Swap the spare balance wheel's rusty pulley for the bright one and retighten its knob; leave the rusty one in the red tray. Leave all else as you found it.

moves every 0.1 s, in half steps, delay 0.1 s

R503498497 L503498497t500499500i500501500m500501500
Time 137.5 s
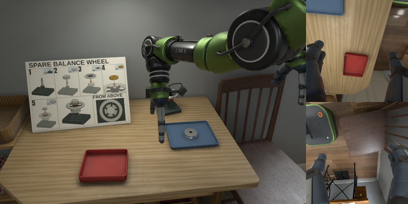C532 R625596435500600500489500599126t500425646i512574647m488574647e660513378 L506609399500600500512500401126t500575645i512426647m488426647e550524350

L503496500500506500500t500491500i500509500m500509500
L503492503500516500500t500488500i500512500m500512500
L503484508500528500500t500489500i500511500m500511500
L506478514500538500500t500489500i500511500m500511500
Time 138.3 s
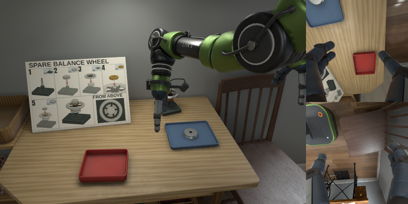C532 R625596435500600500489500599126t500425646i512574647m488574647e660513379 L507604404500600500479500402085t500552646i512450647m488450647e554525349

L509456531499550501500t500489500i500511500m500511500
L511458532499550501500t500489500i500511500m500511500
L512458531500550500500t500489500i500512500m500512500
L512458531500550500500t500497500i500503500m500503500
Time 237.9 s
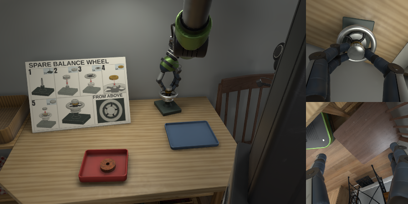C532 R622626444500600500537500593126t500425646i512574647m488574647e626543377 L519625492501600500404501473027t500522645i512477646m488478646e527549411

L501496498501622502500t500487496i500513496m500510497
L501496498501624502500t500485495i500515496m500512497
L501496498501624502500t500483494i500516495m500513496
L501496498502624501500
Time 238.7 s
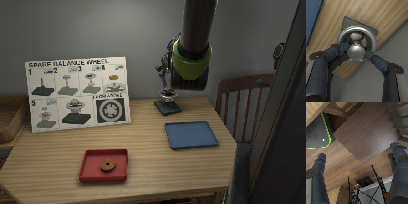C532 R622626444500600500537500593126t500425646i512574647m488574647e626543378 L520625492500600498453502588028t500523645i512477647m488478646e523562390

L499496498504488501500t500503500i500497500m500497500
L499496498502422501500t500504500i500496500m500496500
L499498498502386501500t500511500i500490500m500490500
L498498499502372501500t500511500
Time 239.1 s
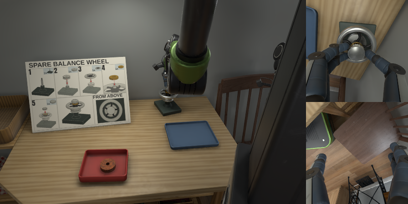C532 R622626443500600500537500593126t500425646i512574647m488574647e626543378 L520625492500600499450501587035t500527645i512474647m488474646e524561392

L499498498501368502500t500507500
L499494498501368502500
L501494498501368502500
L499494496499368502500
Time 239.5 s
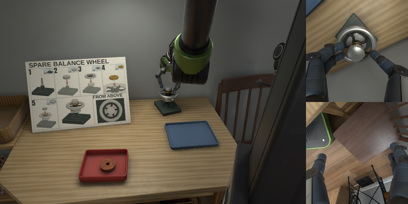C532 R622626444500600500537500593126t500425646i512574647m488574647e626543378 L519625492501600500405501533052t500535645i512466647m488466647e527555402

L501496496499368502500t500498500i500503499m500502500
L502496494498368501500t500490500i500512499m500511500
L500496494498374501500t500488501i500512500m500512500
L499494496498434501500t500489500i500512500m500512500
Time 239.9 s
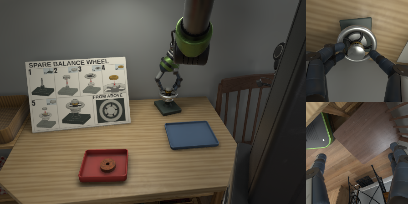C532 R622626444500600500537500593126t500425646i512574647m488574647e626543378 L520625492501600501408501462042t500531645i512471646m488471647e527544416

L499494496499512502500t500489500i500511500m500511500
L499496496500578500500t500497499i500503499m500502499
L499496496500614500500t500492497i500507497m500505498
L499496498500626500500t500486494i500511495m500509496
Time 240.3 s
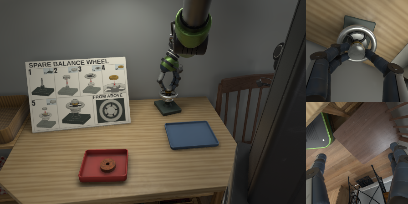C532 R622626444500600500537500593126t500425646i512574647m488574647e626543377 L520625492501600500407501464029t500524646i512477647m488478647e528548413

L499496498499632502500t500483493i500514495m500512496
L501494498501632502500t500483493i500516495m500514495
L501494498501634502500t500484494
L501494498502634501500
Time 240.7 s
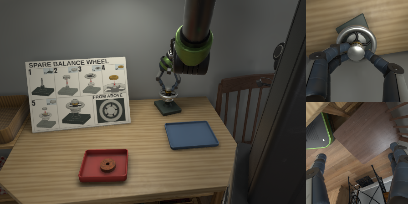C532 R622626444500600500537500593126t500425646i512574647m488574647e626543377 L520625492501600499406501533027t500522644i512478646m488479646e526557399

L501494498504634501500t500486495i500513496m500512496
L501494498504634501500t500494499i500505499m500505499
L501494498504628501500t500501500i500499500m500499500
L498494499504568501500t500501500i500498500m500498500
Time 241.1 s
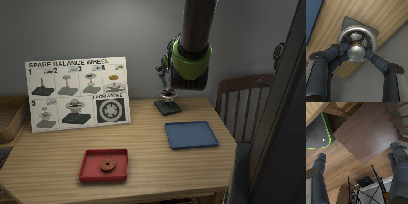C532 R622626444500600500537500593126t500425646i512574647m488574647e626543377 L520625492500600498452502588028t500523645i512478646m488479646e523562390

L498496499504488501500t500502500i500497500m500496500
L498496499504422499500t500503500i500496500m500496500
L501498498502386501500t500510500i500490500m500489500
L498496499502374501500t500510500m500491500
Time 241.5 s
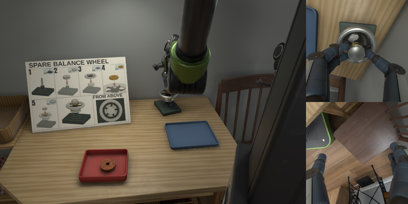C532 R622626443500600500537500593126t500425646i512574647m488574647e626543378 L520625492501600499450501586035t500527645i512474647m488475646e524561391

L499496498501370502500t500507500
L499494498501368502500
L501494498501368502500
L499496498499368502500
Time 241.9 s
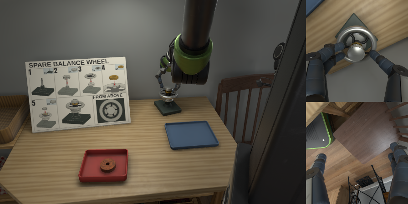C532 R622626444500600500537500593126t500425646i512574647m488574647e626543378 L520625492501600500405501533051t500535645i512466647m488467646e527555402

L499496496499368502500t500498500i500503500m500502500
L499496496498368501500t500489500i500511500m500511500
L500494494498374501500t500489500i500512500m500512500
L499494496498432501500t500489500i500512500m500512500
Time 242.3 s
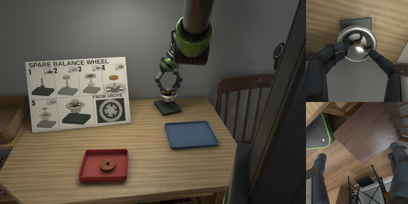C532 R622626444500600500537500593126t500425646i512574647m488574647e626543378 L520625492501600501408501462041t500530645i512471647m488471647e527544416

L499494496499512502500t500492500i500508500m500508500
L501496496500578500500t500497499i500503499m500502499
L501496496500614500500t500492497i500507497m500505498
L501496496500628500500t500486494i500512495m500509496
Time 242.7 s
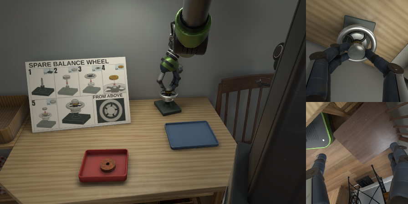C532 R622626444500600500537500593126t500425646i512574647m488574647e626543377 L520625492501600500407501464029t500524646i512477647m488478647e527548413

L499496498499632502500t500483493i500514495m500511496
L501496498501634502500t500483494i500515496m500513496
L501494498501634502500
L501494498504634501500
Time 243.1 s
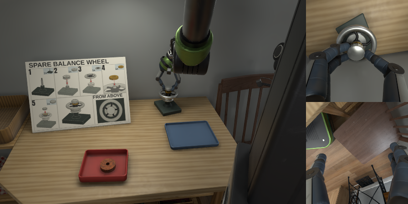C532 R622626444500600500537500593126t500425646i512574647m488574647e626543377 L520625492501600499406501534027t500522644i512477646m488479646e526557400

L501494498504632501500t500486495i500513496m500510497
L501494498504632501500t500494499i500505499m500504499
L501494498504628501500t500501500i500499500m500499500
L499494498504568501500t500501500i500498500m500498500
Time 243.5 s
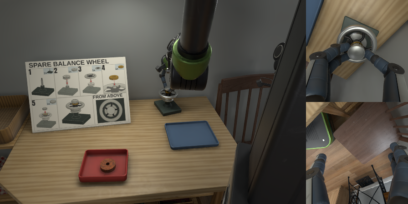C532 R622626444500600500537500593126t500425646i512574647m488574647e626543377 L520625492501600498452502588028t500523645i512478647m488479646e523562390

L496496499504490501500t500502500i500497500m500497500
L498496499502422501500t500503500i500496500m500496500
L499498498502386501500t500510500i500490500m500489500
L500496500502374501500t500512500
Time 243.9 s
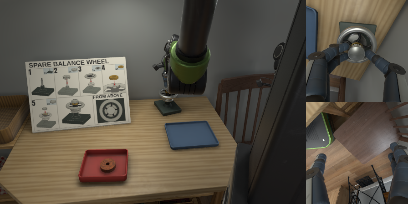C532 R622626443500600500537500593126t500425646i512574647m488574647e626543378 L520625492501600499450501586035t500526645i512474647m488475646e524561392

L499496498501370502500t500507500m500493500
L498494499501368502500m500497500
L499496498501368502500
L499496498501368502500
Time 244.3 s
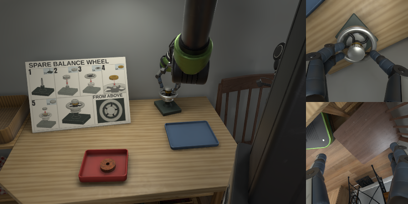C532 R622626444500600500537500593126t500425646i512574647m488574647e626543378 L519625492501600500405501533052t500535645i512466647m488467646e527555402

L501496496499368502500t500498500i500503499m500502500
L501494496499368502500t500490500i500511499m500511500
L502494494498370501500t500488500i500512500m500512500
L500494494498400501500t500488500i500511500m500512500
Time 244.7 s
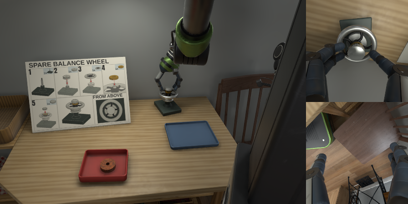C532 R622626444500600500537500593126t500425646i512574647m488574647e626543378 L520625492501600501408501462042t500530645i512471646m488471647e527544416

L500494494498440501500t500489500i500511500m500511500
L500494494t500498499i500501499m500502499
Lt500492496i500506497m500506497
Lt500485493i500511495m500511495
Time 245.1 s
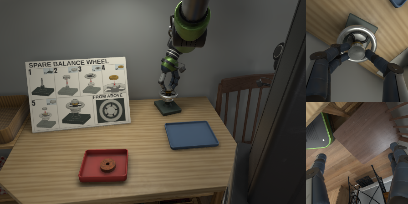C532 R622626444500600500537500593126t500425646i512574647m488574647e626543377 L520625492500600500426500433029t500524646i512477647m488478647e527539422

Lt500484494i500513496m500513496
Lt500484495i500514496m500514496
Lt500485495
hold
L502490494
hold
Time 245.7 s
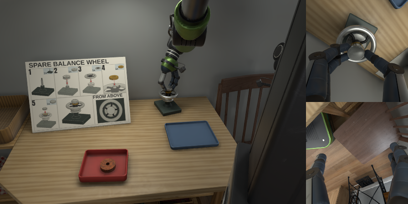C532 R622626444500600500537500593126t500425646i512574647m488574647e626543377 L519625492500600500426500432027t500522644i512478646m488478646e526539422

hold
hold
hold
L502492494500538500500
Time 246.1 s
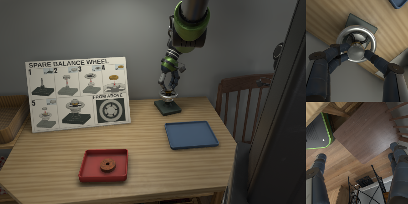C532 R622626444500600500537500593126t500425646i512574647m488574647e626543377 L519625492500600500426500432027t500522644i512478646m488478646e526539422

L501492496500578500500
L501492496500610500500
L501492496500624500500
L501492496502628501500
